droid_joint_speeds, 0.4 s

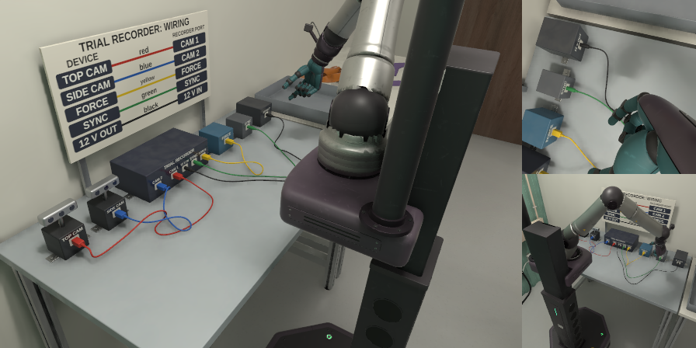R joints 77 44 22 85 14 45 37, 419 -411 1034, 51 63 -59, 4 -70 -71, 42, tips 15 8 125, 15 86 125, 7 44 74, -10 40 66, -22 39 60. Torso joints 774. Base. Camera -139 718 1502, 42 -73 -54, -85 -52 3

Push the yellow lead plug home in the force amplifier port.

done
